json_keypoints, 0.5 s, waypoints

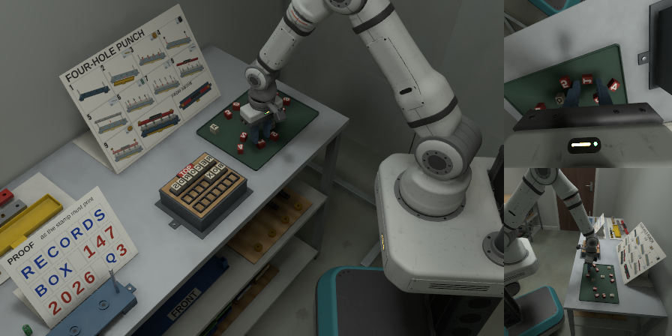R 466 -251 810, 0 0 -100, 77 64 0, 30. Base. Camera 440 863 1948, 3 -66 -75, -100 -5 1
{"arm": {"points": [465.5, -250.8, 929.9, 446.4, -267.0, 810.0, 484.7, -235.2, 809.9]}, "base": [0.0, 0.0, 0.000]}

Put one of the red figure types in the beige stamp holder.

{"arm": {"points": [464.2, -250.5, 904.7, 444.3, -266.3, 784.8, 483.7, -235.6, 784.6]}, "base": [-0.3, 0.0, 0.000]}
